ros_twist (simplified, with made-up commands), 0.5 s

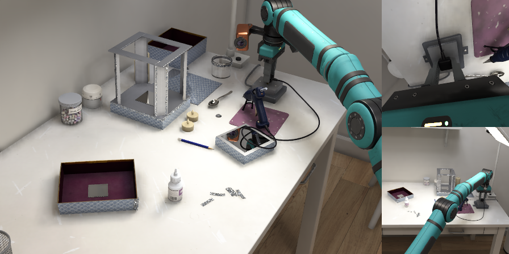R 849 -670 826, 0 1 -100, 0 100 1, 29. Camera 263 940 1714, 40 -74 -54, -87 -50 4

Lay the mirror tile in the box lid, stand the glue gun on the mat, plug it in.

twist: {linear: {x: 0.001, y: 0.002, z: -0.028}, angular: {x: 0.00, y: 0.00, z: 0.00}}
gripper: {position: 0.000}
